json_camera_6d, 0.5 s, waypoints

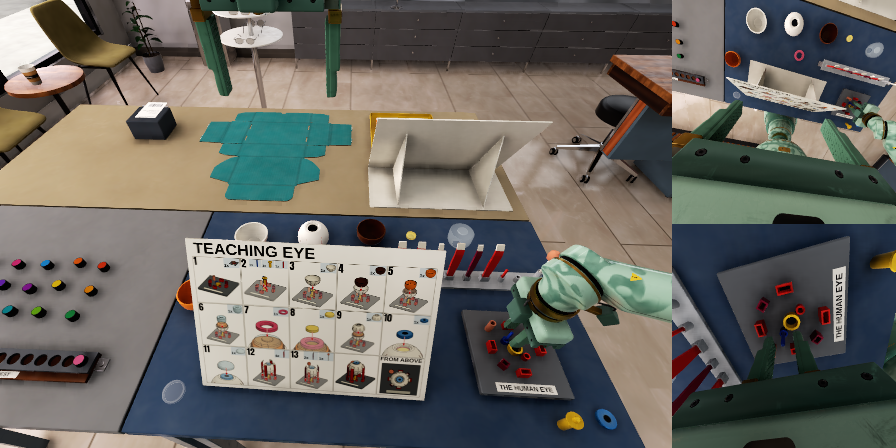R 348 213 613, -2 65 76, -5 75 -65, 26. L -66 -158 353, 0 68 74, 100 2 -2, 110. Base. Camera 660, 0 -67 -74
{"right": {"position": [0.348, 0.213, 0.613], "rotation": [0.999, 0.050, -0.018, -0.050, 0.754, -0.655], "gripper": 0.026}, "left": {"position": [-0.066, -0.158, 0.353], "rotation": [0.027, -0.735, 0.677, 1.000, 0.020, -0.017], "gripper": 0.110}, "base": [0.000, 0.000, 0.000]}

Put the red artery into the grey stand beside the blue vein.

{"right": {"position": [0.358, 0.169, 0.614], "rotation": [0.996, 0.078, -0.050, -0.092, 0.745, -0.661], "gripper": 0.026}, "left": {"position": [-0.066, -0.158, 0.353], "rotation": [0.027, -0.735, 0.677, 1.000, 0.020, -0.017], "gripper": 0.110}, "base": [0.000, 0.000, 0.000]}
